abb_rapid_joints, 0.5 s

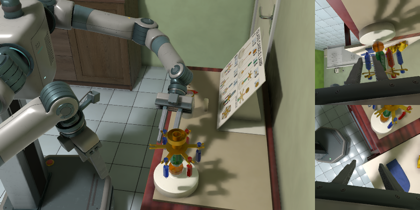R joints 116 95 -89 122 -73 102 -14, 387 -508 245, 14 15 -98, 71 -71 -1, 75. L joints 77 4 -87 74 128 -40 120, 583 -298 131, -22 -88 -43, 97 -24 0, 32. Torso joints 643. Camera 592 -1168 988, -3 78 -63, 100 2 -2
T_ROB_R: MoveAbsJ [116.0,94.8,-88.9,122.1,-73.5,102.4,-13.9], vmax, fine, tool0;
T_ROB_R: g_MoveTo 75.3;
T_ROB_L: MoveAbsJ [76.7,3.9,-86.9,73.8,128.0,-40.3,120.1], vmax, fine, tool0;
T_ROB_L: g_MoveTo 32.2;
Set_torso [643.2];

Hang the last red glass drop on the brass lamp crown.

T_ROB_R: MoveAbsJ [116.1,94.7,-88.7,122.1,-73.4,102.5,-13.9], vmax, fine, tool0;
T_ROB_L: MoveAbsJ [83.6,14.1,-91.4,86.1,121.8,-40.5,117.7], vmax, fine, tool0;
Set_torso [642.3];
